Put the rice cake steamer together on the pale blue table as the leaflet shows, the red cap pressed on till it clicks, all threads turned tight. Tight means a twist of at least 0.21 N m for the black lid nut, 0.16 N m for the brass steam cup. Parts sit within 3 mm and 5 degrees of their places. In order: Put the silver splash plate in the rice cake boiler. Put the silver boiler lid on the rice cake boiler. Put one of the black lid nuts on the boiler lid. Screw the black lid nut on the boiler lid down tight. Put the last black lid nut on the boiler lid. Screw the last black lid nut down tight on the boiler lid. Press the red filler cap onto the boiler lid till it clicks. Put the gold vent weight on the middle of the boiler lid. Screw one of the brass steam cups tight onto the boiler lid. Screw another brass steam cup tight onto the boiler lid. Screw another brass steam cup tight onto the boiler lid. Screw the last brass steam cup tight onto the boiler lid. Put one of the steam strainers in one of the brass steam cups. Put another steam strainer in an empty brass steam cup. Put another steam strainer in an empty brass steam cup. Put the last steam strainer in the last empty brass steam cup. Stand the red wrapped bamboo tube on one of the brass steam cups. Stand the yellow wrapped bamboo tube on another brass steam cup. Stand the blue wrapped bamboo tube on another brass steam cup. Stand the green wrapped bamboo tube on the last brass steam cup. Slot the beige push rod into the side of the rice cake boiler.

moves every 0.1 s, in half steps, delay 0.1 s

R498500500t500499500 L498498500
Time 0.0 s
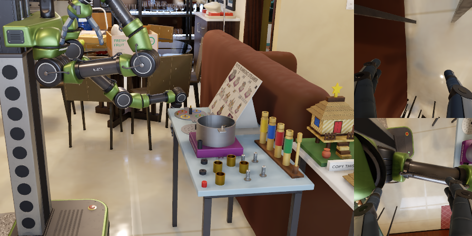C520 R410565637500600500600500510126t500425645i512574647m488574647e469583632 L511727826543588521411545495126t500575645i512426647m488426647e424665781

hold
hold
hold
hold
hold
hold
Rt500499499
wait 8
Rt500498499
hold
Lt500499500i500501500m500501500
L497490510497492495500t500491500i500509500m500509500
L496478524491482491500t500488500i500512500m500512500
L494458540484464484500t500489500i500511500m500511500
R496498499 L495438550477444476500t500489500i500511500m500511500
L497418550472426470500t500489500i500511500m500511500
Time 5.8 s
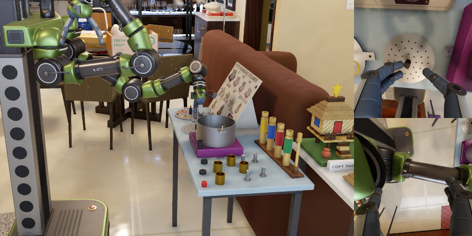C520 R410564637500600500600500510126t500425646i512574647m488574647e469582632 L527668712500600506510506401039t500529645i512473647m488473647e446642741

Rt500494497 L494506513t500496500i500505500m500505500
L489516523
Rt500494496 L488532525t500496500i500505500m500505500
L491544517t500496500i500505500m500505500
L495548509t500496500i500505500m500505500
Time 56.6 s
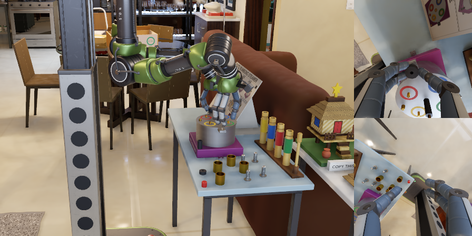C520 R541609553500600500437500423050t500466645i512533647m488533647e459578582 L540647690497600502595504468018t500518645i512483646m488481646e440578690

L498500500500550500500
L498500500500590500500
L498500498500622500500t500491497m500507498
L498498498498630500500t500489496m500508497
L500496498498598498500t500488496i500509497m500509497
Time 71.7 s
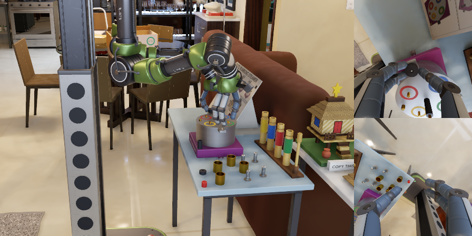C520 R541609553500600500437500423050t500466645i512533647m488533647e459578582 L540648689497600501593504462021t500519646i512479647m488481646e441578690

L498498500500568500500t500487494i500513496m500509496
L498498500498570500500t500478489i500521493m500516493
L498498500498570500500t500477488i500523491m500517493
L498498500498570500500m500517493
L498498500500570500500t500478489
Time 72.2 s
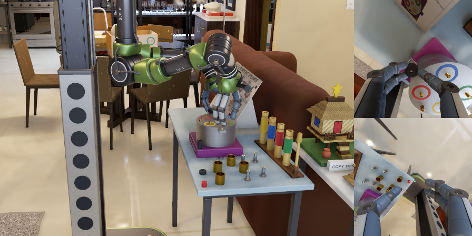C520 R541609553500600500437500423050t500466645i512533647m488533647e459578582 L540648689497600503565504424016t500516644i512482646m488484645e446578690

L498498500500570500500
L498496500500570500500
L498496500498572500500
L498496500498572500500
L498498500498572500500
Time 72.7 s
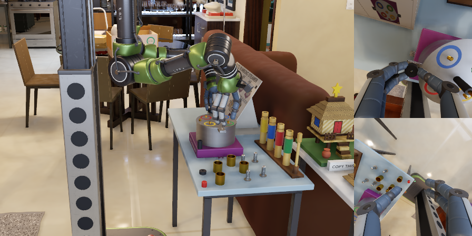C520 R541609553500600500437500423050t500466645i512533647m488533647e459578582 L539648689499600504520504402015t500516644i512482646m488484645e453578691

L498496500500572500500
L500496500500572500500
L500496500500568500500
L502498500500556500500
L502498500500542500500
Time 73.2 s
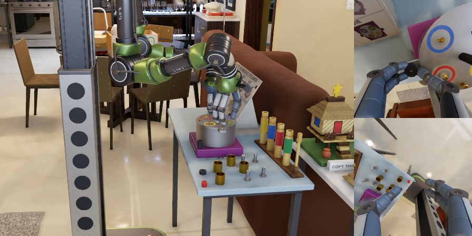C520 R541609553500600500437500423050t500466645i512533647m488533647e459578582 L539648689501600503471503404015t500515644i512481646m488485645e459578692

L502498500500532500500
L498498500500490500500
hold
hold
hold
